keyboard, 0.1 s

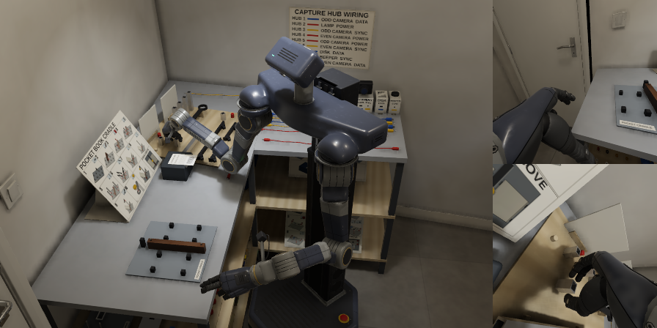R -398 1211 1859, 22 89 41, -87 -1 50, 30, tips 15 24 124, 24 69 125, 6 70 125, -9 40 63, -22 39 58. L -136 1144 928, -45 80 38, 86 28 43, 96, tips 15 12 123, 23 -106 124, 6 -106 125, -10 -40 66, -21 -39 60. Base. Camera 1260, -3 60 80, 100 5 0

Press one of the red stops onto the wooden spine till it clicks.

R> a2 r11 w1 e1 j1 z3 ring 0 0 1
